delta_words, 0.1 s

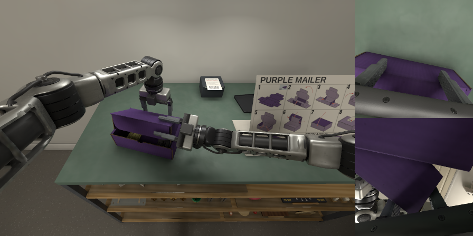R -59 372 323, -96 -1 28, -25 42 -87, 45. L -87 439 462, 0 100 0, 96 0 -27, 104. Base. Head 0 46. Camera 511, 0 72 70, 100 0 0

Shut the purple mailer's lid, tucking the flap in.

R left 1 down 14 near 4 tipaway 6 tipright 2 close 1 L near 1 tipaway 0 B500500500 E500500
